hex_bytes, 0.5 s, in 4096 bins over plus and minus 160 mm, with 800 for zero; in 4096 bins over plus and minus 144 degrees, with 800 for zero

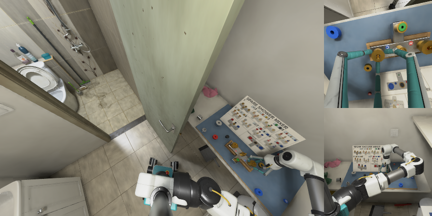R 666 895 54, 0 100 0, 11 0 99, 42, tips 0 -27 198, 24 14 199, -24 13 199. Base. Camera 1832, -1 86 51, 100 1 0

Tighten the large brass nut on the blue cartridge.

8007FF8058027FE489BCB8007EF8078148098027F380A801800800800
